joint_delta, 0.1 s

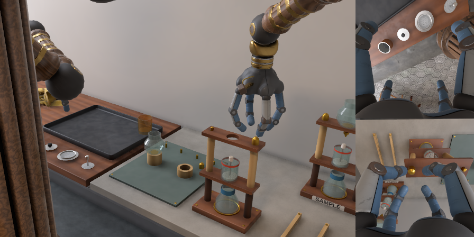R joints 88 100 -120 123 81 -60 6, 449 -518 1101, 0 0 -100, 87 48 0, 54, tips 0 -37 179, 37 0 179, 0 37 179, -37 0 179. L joints -54 43 94 112 -44 -103 36, 559 332 995, 0 0 -100, 0 -100 0, 195, tips 0 110 179, 110 0 179, 0 -110 179, -110 0 179. Torso joints 564. Base. Camera -626 -664 1592, 86 31 -41, 35 -94 2

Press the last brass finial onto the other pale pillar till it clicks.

R445487510456519491525501t500500500i501500500m500500500r499500499 L501501498499499500501500 T499 B500500500
